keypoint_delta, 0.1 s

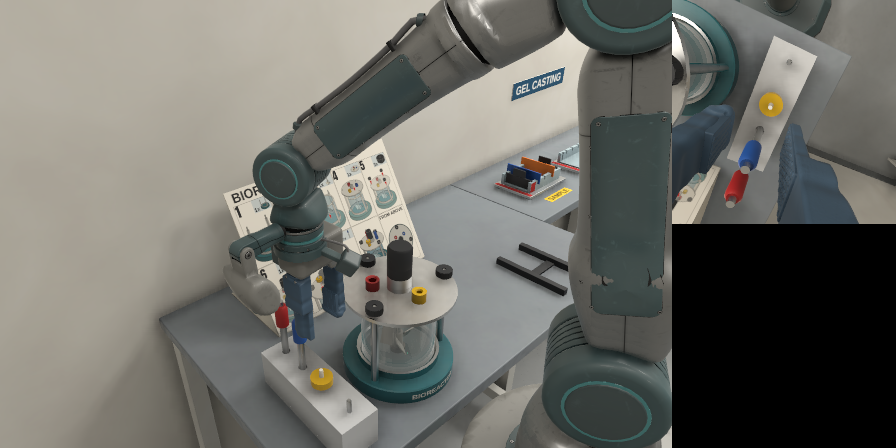R -61 492 571, 0 100 0, -70 0 -72, 43. Base. Camera 698, -2 49 87, 100 4 0

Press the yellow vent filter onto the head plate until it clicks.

R499516500 B500500500
